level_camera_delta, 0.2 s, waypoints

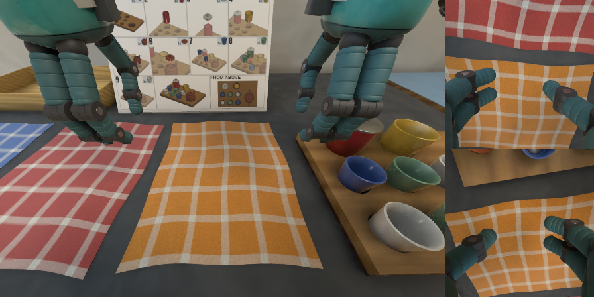R 118 113 172, -1 100 -1, -9 -1 -100, 49, tips 0 -33 145, 12 33 146, -12 33 146. L -134 116 172, 0 100 0, -2 0 100, 48, tips 0 33 145, 12 -32 146, -12 -32 146. Base. Head 0 46. Camera 1035, 0 72 70, 100 0 0

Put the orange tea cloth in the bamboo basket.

R484531501501491500501t500499500i500501500m500501500 L522529502500500500502t500501500i500499500m500499500
